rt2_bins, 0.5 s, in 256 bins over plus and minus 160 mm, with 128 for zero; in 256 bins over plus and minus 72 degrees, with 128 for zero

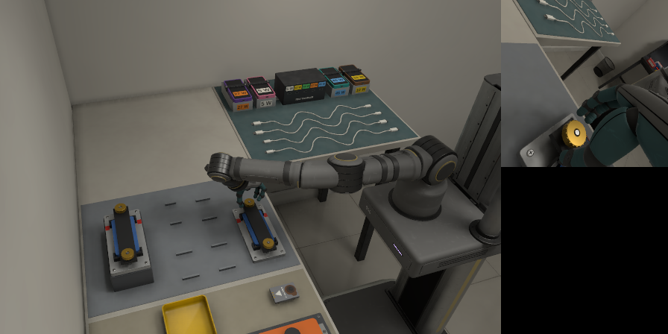R 500 -181 56, -1 0 -100, -96 -29 1, 46, tips 12 10 104, 21 67 105, 5 68 105. Base. Camera 838 715 988, -27 -72 -64, -95 32 4

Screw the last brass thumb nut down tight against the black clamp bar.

0 125 129 155 126 124 128 66 129 122 128 128 134 128 128 135 128 128 128 128
